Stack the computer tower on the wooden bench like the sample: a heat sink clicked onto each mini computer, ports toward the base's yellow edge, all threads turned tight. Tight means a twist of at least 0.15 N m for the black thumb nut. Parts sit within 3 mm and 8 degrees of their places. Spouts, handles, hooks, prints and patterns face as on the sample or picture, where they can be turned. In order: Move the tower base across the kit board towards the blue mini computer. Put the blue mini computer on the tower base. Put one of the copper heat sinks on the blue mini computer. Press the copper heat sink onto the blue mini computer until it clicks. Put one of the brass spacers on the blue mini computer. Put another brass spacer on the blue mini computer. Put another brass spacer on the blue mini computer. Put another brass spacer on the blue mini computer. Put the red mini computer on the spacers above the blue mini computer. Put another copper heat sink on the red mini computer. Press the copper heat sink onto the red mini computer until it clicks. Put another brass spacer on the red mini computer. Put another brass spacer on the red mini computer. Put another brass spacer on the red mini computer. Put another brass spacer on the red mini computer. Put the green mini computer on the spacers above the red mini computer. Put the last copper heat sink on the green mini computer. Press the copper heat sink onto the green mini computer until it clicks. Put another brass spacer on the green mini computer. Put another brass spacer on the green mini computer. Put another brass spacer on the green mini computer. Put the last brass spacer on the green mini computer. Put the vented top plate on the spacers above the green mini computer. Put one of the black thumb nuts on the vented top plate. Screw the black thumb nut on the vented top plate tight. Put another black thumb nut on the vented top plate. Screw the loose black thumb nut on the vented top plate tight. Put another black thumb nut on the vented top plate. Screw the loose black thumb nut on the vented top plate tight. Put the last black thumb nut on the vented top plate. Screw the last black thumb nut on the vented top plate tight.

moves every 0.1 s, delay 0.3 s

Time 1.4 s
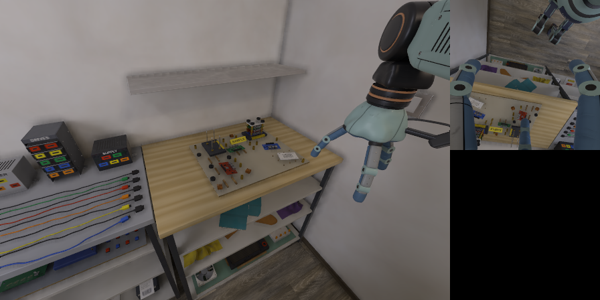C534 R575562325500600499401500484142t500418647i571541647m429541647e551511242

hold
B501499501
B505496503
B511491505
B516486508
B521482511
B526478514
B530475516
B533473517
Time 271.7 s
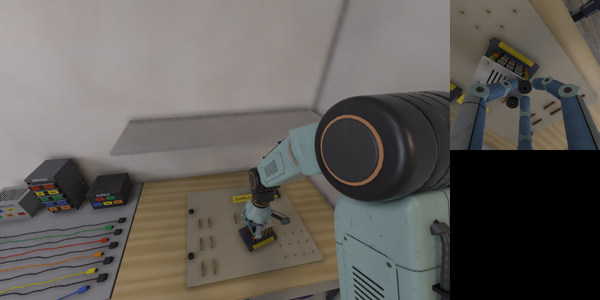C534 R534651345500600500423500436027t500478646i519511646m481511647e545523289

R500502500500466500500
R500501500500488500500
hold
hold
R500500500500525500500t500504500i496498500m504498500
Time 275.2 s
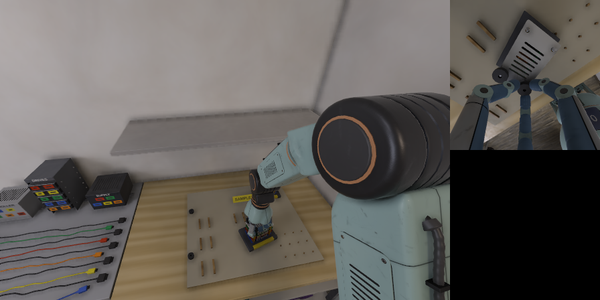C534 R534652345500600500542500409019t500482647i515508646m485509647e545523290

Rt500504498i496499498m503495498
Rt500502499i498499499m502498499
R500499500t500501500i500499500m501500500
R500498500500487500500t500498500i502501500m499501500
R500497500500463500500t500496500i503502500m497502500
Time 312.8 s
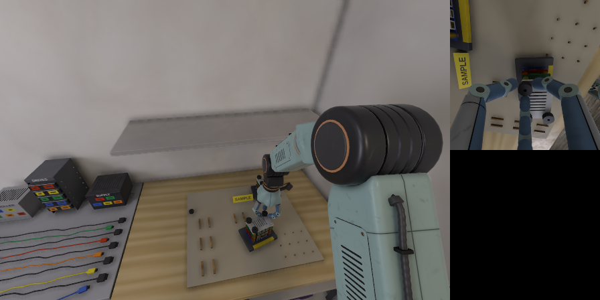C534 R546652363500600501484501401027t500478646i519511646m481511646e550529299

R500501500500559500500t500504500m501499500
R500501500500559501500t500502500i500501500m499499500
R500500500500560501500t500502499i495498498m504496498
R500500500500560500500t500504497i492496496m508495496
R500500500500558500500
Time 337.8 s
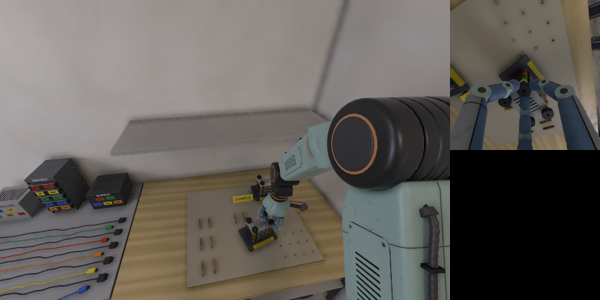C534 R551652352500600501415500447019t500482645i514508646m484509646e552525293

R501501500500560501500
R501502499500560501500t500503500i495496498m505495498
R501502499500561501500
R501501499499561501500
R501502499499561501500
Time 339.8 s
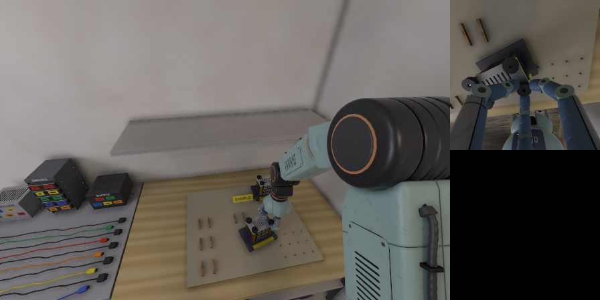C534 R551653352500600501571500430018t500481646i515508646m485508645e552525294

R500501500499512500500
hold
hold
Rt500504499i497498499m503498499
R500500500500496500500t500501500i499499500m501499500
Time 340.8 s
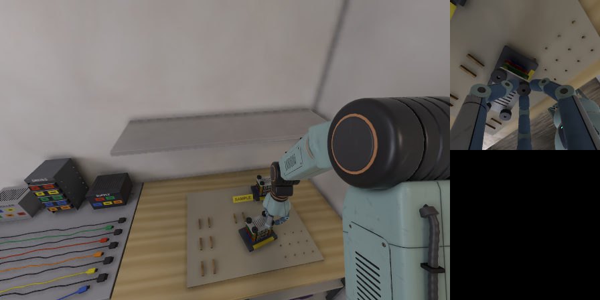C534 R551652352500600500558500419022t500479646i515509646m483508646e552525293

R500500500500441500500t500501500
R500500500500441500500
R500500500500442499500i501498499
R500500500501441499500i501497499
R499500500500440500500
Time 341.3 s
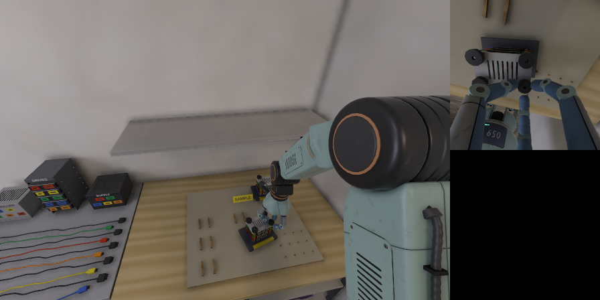C534 R551651352500600500599500516023t500480646i515511646m482509646e552525293

R500499500500441500500
R500500500500441499500i500497500
R500500499500441499500
R500500499500440499500
R500500499500441499500
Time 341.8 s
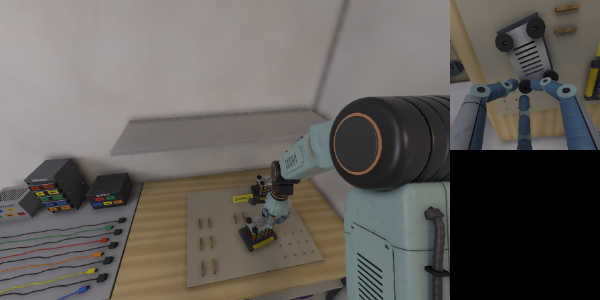C534 R551651352500600501529499596023t500480646i516509646m482509646e552524292

R500500500500441499500
R500500500500441499500
R500500500500442499500
R500499500500442499500i499501500
R500499500500440499500
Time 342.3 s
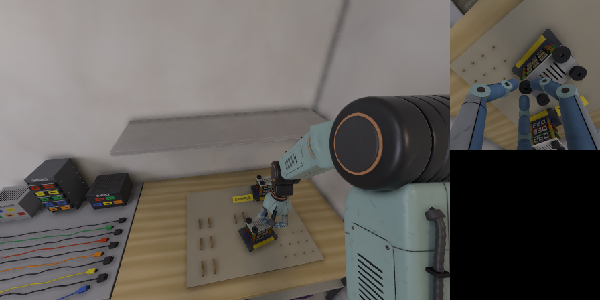C534 R551651352500600501425499566023t500480646i516508646m482509646e552524292

R500500500500441499500i502502500
R500500500500441499500t500499500i503502500m499501500
R500501500500442499500m499502500
R500502500500440499500i502501501
R500503500500441499500
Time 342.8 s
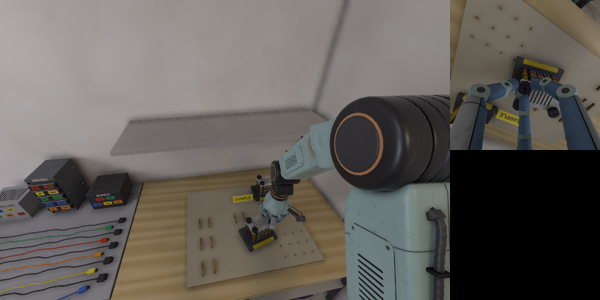C534 R551651352500600501407500462024t500480646i517510646m482509646e552524292

R500503500500445500500t500499501
R500502500500466500500
R500501500500488500500m500500501
hold
hold
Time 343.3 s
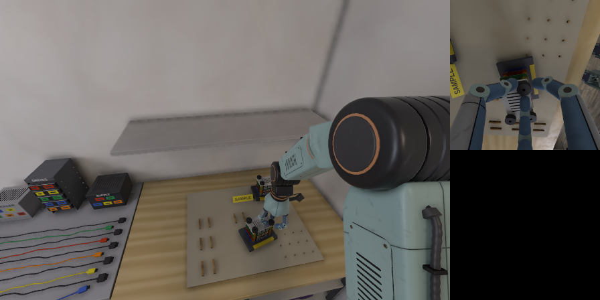C534 R551652352500600501476501403027t500478647i519511647m481511646e552525293

R500500500500526500500t500506500i495498500m505498500
R500500500500550500500m505497500
R500500500500559501500t500506500i495497500m505497500
R500500500500558501500t500501499i495497499m500499499
R500500499499560501500t500500499i495497500m500499499
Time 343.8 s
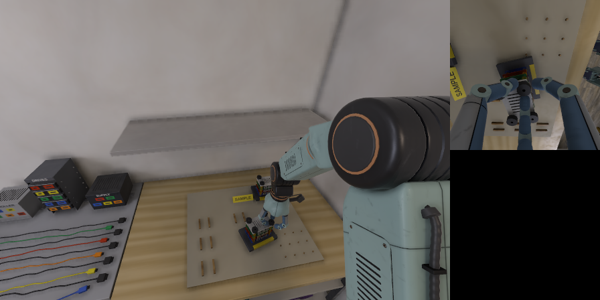C534 R551652352500600501446501416022t500481647i516509647m483510647e552525293

R500501499499560501500t500506498i496497498m507495497
R500500500500560500500t500510496i494496496m511493495
R500500500500558500500t500509497
R501500500500558501500i493496496m509492496
R501500500500560501500t500507497
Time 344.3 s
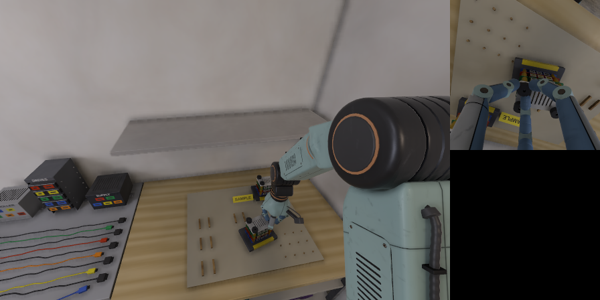C534 R551652352500600501400500502019t500482647i513508647m484511647e552525293

R500500500500560501500
R500500500500559501500
R501500499499559501500
R501500499499560501500
R501500499500560500500
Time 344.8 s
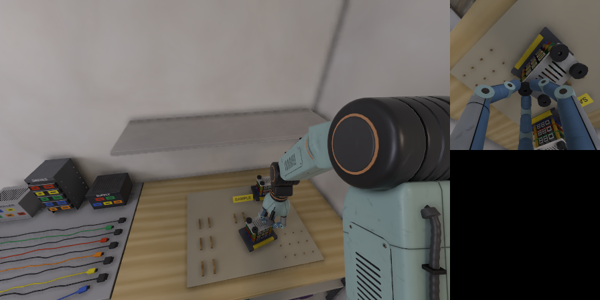C534 R551652352500600501468499595019t500484647i514509647m485511647e552525293

R501500499500560500500
R501500499500559501500
R501500499500558501500i490497496m506491496
R501500499500559501500
R500500499500560501500
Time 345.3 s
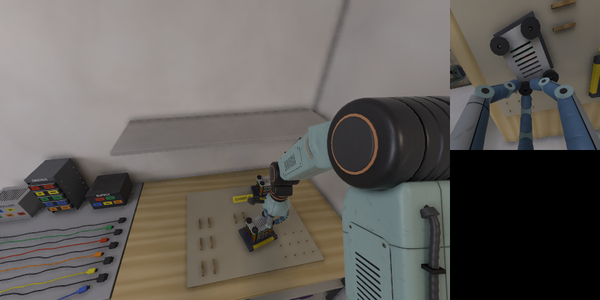C534 R551652352500600501563499577018t500483647i516508647m486511647e552525293

R500500499500559501500
R500500499499559500500
R500500499499559500500
R500500499500559501500
R500499498500559501500
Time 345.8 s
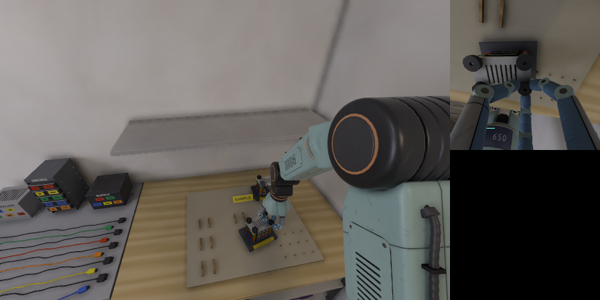C534 R551652352500600500594500466018t500482647i515508647m485509647e552525293

R500500498500555500500
R500500499500535500500
R500499499500512500500
R500500499500502500500
Rm508495496
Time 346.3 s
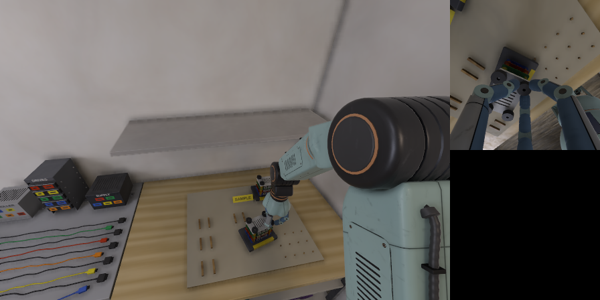C534 R551652352500600501528501404018t500482647i514508647m485509647e552525293

Rt500506498i494498497m506496497
R500499499t500502499i498499499m502499499
R500498499500495500500t500499500i501501500m499500500
R499497499500474500500t500497500i503502500m497501500
R499497500500453499500t500495500i504503500m496502500
R500497500500444499500
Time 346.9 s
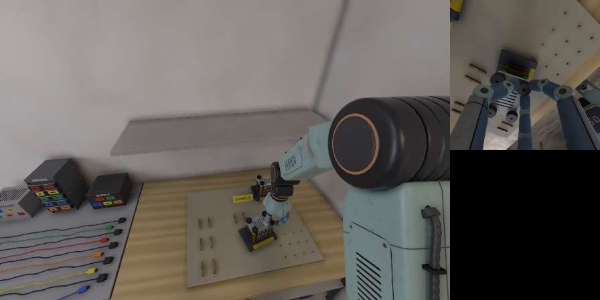C534 R551652352500600501526501403021t500480648i514508647m484509648e552525293

R500497500500440499500t500498500i503501500
R500498500500440500500t500501499m499501499
R500500500500442500500m500500499
R500500501500441499500m501500499
R500500500500440499500t500501500
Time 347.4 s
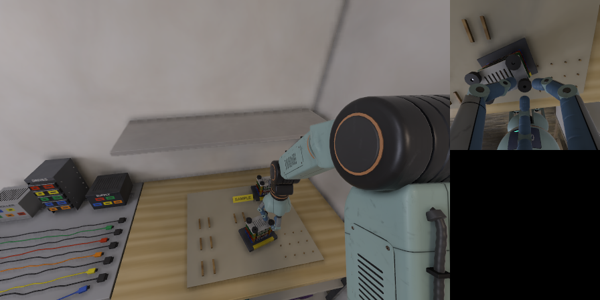C534 R551650352500600501596500472029t500476648i519511647m480511647e552524292

R500500500500441500500
R501500500500441500500
R500500500500442499500
R500500500500441499500
R500500500500440500500
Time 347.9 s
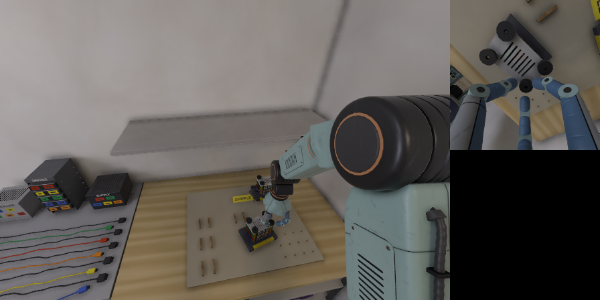C534 R551650352500600501567500574028t500478647i519511647m481511646e552524292

R500500500500441500500
R500500500500441499500
R500500500500440499500
R500500500500441499500
R500500500500440499500
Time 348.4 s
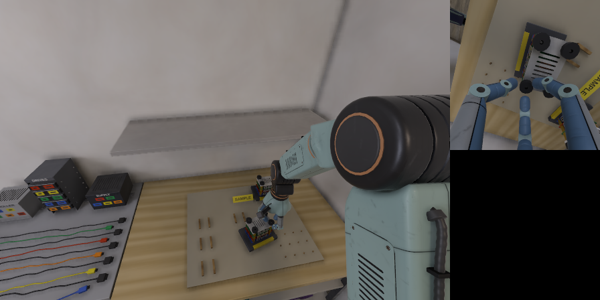C534 R551650352500600501462500593028t500478647i519511647m481511646e552524292

R500500500500441500500
R500500500500441500500
R500500500500441499500
R500500500500441499500
R500502500500440499500
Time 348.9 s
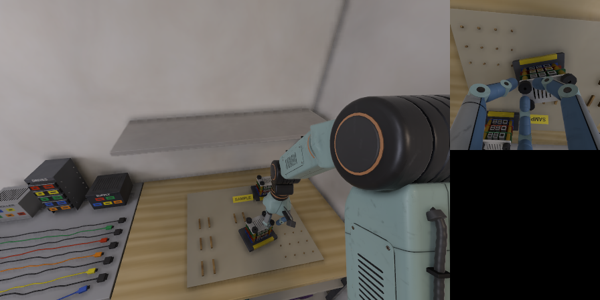C534 R551650352500600500400500506028t500478647i519511647m481511646e552524292

R500503500500441500500
R500503500500442500500
R500503501501445500500
R500502500501467500500
R500501499500489499500
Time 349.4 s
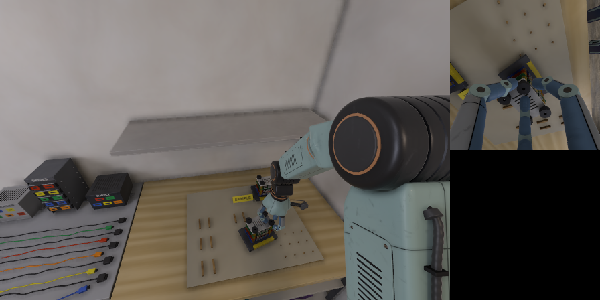C534 R551651352500600500452500412028t500478647i519511647m481511646e552525293

hold
R500500500500500500500
hold
hold
R500501500500525500500t500506500i495497500m504498500
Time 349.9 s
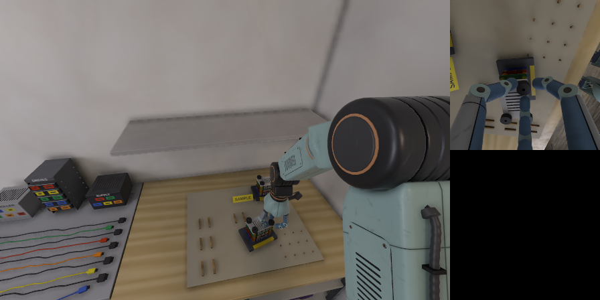C534 R551652352500600501480501402028t500478647i519511647m481511646e552525293

R499501501500550501500
R499501501500559501500t500506500i495497500m504498500
R500500500499558501500t500500499i495497500m504497500
R500500499499559501500t500504498i497498498m502498499
R500501499500560500500t500507497i493496496m506496497
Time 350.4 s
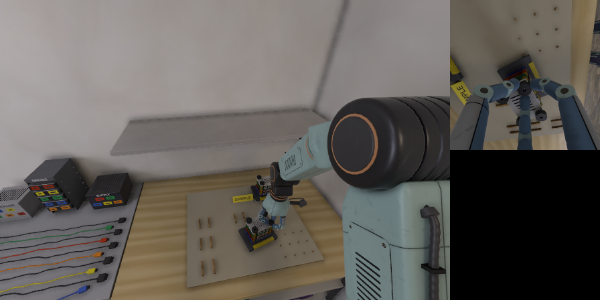C534 R551652352500600501429501430021t500482648i515509647m484510647e552525293

R500500499500560500500t500508497i493496496m507496496
R500500499500560501500
R500500500500558501500
R500500500500559501500
R500500499500558501500
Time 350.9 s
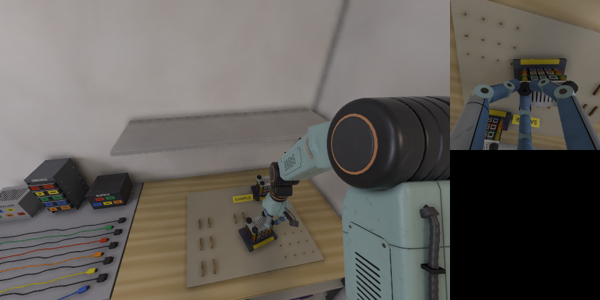C534 R551652352500600501406500534019t500483647i514509647m484509647e552525293

R500500499500560501500
R500500500499560501500
R500500500499560501500
R500500500500559500500
R500499499500559500500
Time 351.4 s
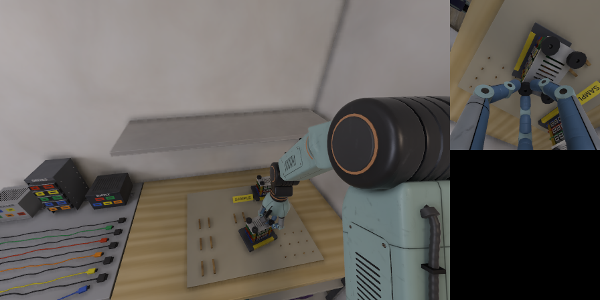C534 R551652352500600501490499600019t500484647i514509647m484510647e552525293

R500499499500559501500
R501500500500559501500
R501500500500560501500
R500499499500559500500
R500499499500559500500
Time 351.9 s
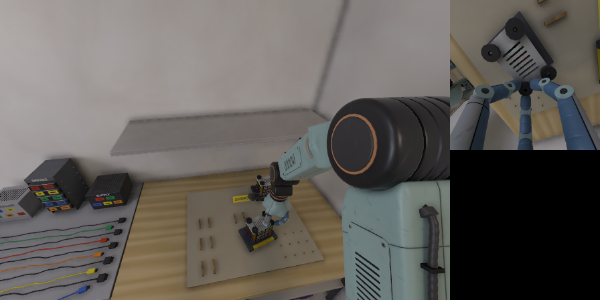C534 R551652352500600500585500552019t500483647i515509647m485510646e552525293

R500500500500559501500
R500500499500560501500
R500499499500559500500i491495495m505495497
R500499499500559500500
R500500499500555501500
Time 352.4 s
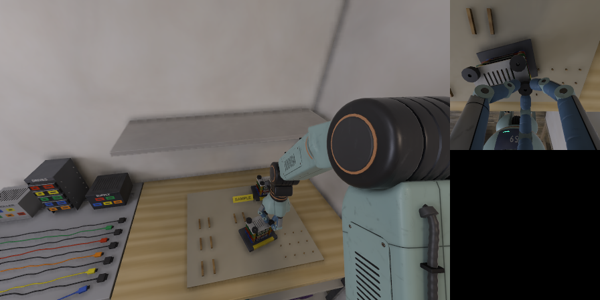C534 R551652352500600501584501446019t500483647i516508647m485510646e552525293

R500500499500535501500
R500499499500513500500
hold
Ri492497496
Rt500505498i494498497m504497498
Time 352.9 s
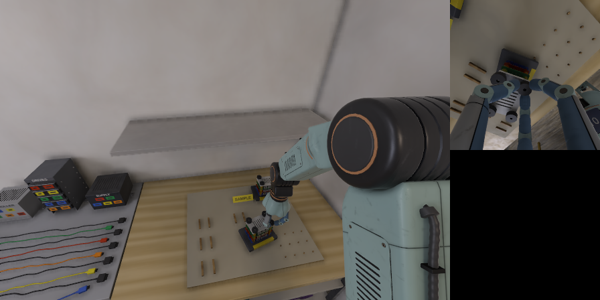C534 R551652352500600501523501403018t500482647i515508646m485509646e552525293

Rt500502499i498499499m501499499
R500498500500495500500t500499500i501500500m499501500
R500497500500474500500t500497500i503501500m497502500
R500496500500453499500t500496500i503502500m497502500
R500497500500444499500m498501500
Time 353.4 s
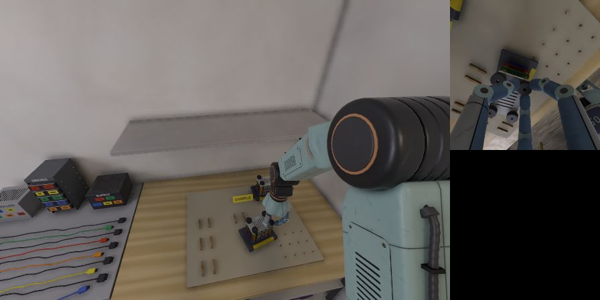C534 R551652352500600501526501403021t500481647i516508647m484509646e552525293

R500498500500441499500
R500499500500441499500i501501500
R500499500500441500500t500500499
R500500500500440500500t500501499
R500500500500442499500
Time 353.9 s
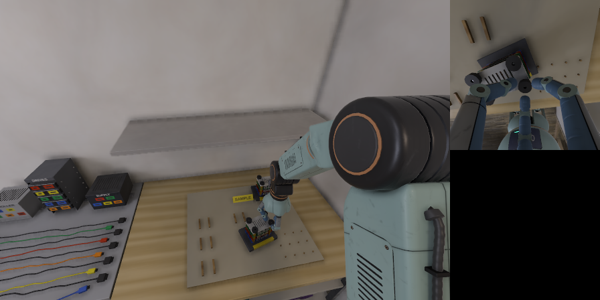C534 R551651352500600501596500471028t500477647i519510647m482511646e552524292

R500500500500442499500
R500500500500441499500
R500500500500441500500
R500500500500440500500
R501500500500441499500
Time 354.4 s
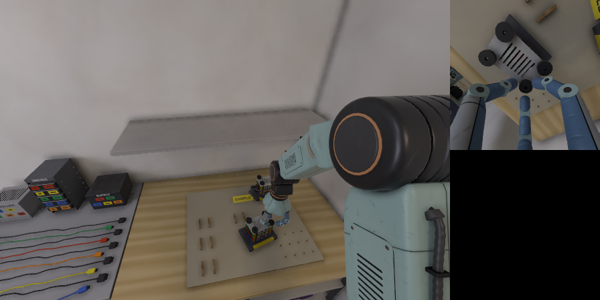C534 R551651352500600501575499566027t500478646i519511647m482511646e552524292

R500500500500441499500
R500500500500442499500
R500500500500442499500
R500500500500441499500
R500500500500441499500
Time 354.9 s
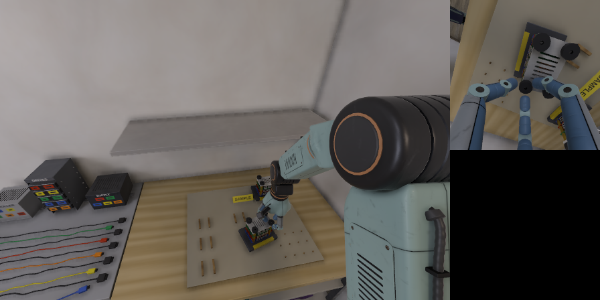C534 R551651352500600501462499593027t500478646i519511647m482511646e552524292

R500500500500442500500
R500500500500441500500
R500500500500441499500
R500500500500441499500
R500501500500442499500
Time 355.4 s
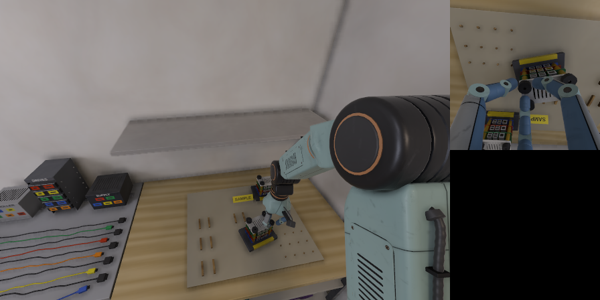C534 R551651352500600501400500506027t500478646i519511647m482511646e552524292

R500503500500441499500
R500504500500440499500
R500503500500445500500
R500502500500466500500
R500501500500488500500
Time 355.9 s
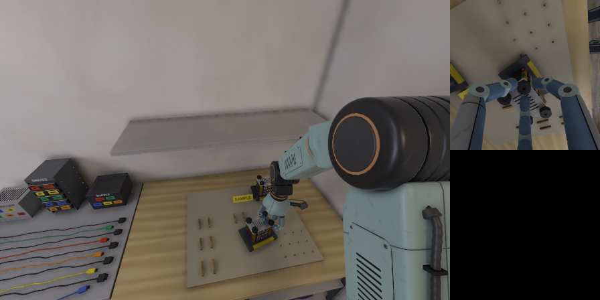C534 R551652352500600500442500419027t500478646i519511647m482511646e552525293

hold
hold
R500500500500526500500t500505500i495498500m504498500
R500500500500551500500
R500500500500558501500t500505500i495498500
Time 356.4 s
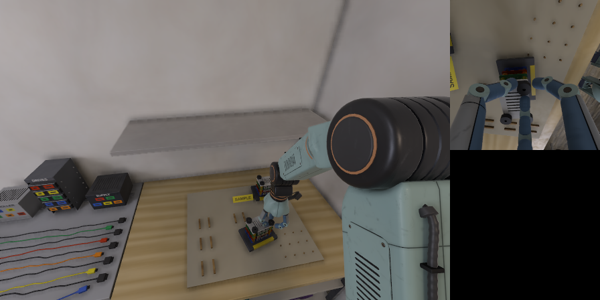C534 R551652352500600500481500402027t500478646i519511647m482511646e552525293

R500500500500559501500t500499500i495497500m499500500
R500500500500560500500i497498500m499500500
R500500500500560500500t500505498i496497498m505496498
R500500500500559501500t500508497i493496495m508494496
R500500501500559501500
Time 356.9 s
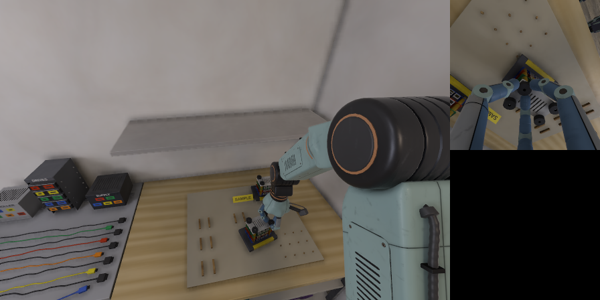C534 R551652352500600501405500468021t500480647i514508648m483510647e552525293

R500500501500559501500
R500500500500560501500i492498497
R500500500500560501500
R501500500500559501500
R501500500500560501500
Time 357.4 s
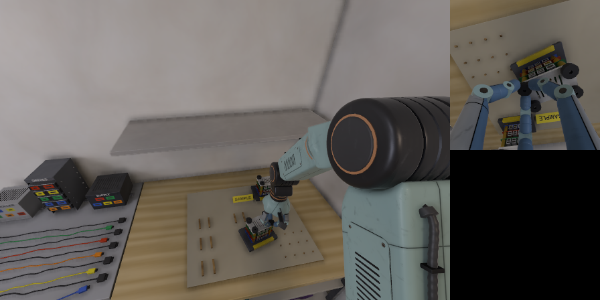C534 R551652352500600501430499572018t500483646i515507646m485510646e552525293

R501499500499560501500
R501500500499559501500
R501500499500559500500
R500499499500560500500
R500500499500559501500
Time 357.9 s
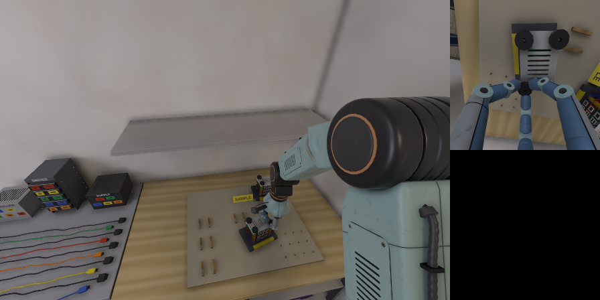C534 R551652352500600500534500594018t500483646i515507647m485510646e552525293

R501500499500559501500
R501499499500559501500
R500500499500559501500i491499496
R500500498499560500500
R500499498499560500500
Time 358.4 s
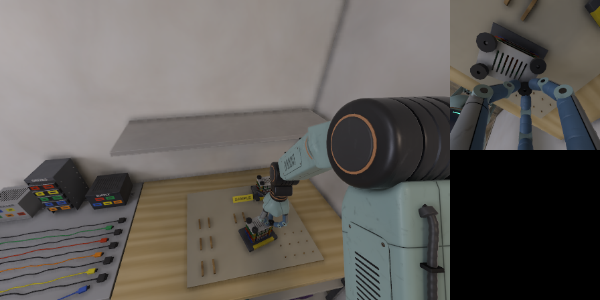C534 R551652352500600501599500510018t500483646i515507647m485510646e552525293

R500499498500560501500
R500500498500558501500
R500500498500554500500
R499499499500534500500
hold
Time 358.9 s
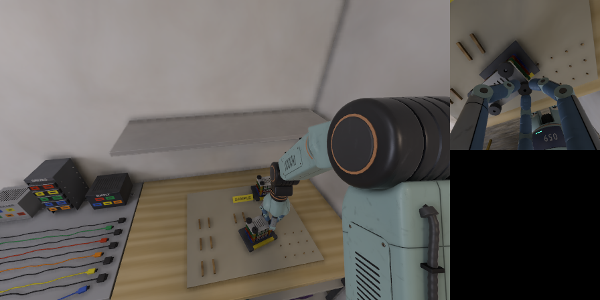C534 R551652352500600501552501414018t500483646i515507647m485510646e552525293

R499499499499502500500
hold
hold
Rt500504499i493500498m505497498
R499498499500495500500t500501499i498500499m502499499
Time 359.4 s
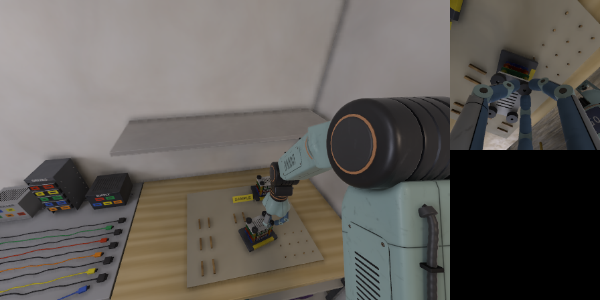C534 R551652352500600500523500403018t500483646i515507646m485510646e552525293

R499497499500474500500t500499500i501501500m499500500
R499496499500452500500t500497500i503501500m497501500
R500496499500443500500t500497500i502501500m497502500
R500497500500442499500t500498500m498501500
R500499500500441499500i502502500
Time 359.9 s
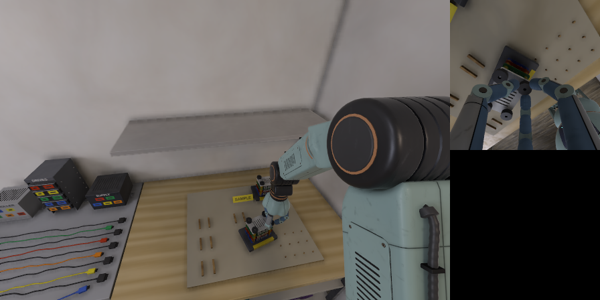C534 R551652352500600500548500412021t500481647i516508647m484510646e552525293

R500500500500440500500m499500500
R500500500500440500500
R500500500500441500500i500501500
R500500500500440500500t500499500
R500500500500442499500
